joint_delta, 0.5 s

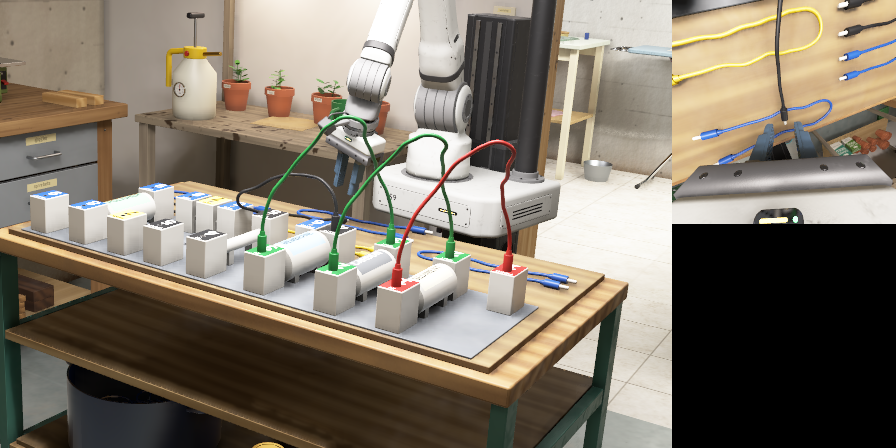R joints -15 19 123 -18 49 -151, 443 53 965, -10 -26 -96, 1 -96 26, 28. Torso joints 512. Base. Camera 1876 1263 1424, -73 -63 -28, -66 75 6

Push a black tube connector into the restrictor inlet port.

R567544506601470337500 B500500500
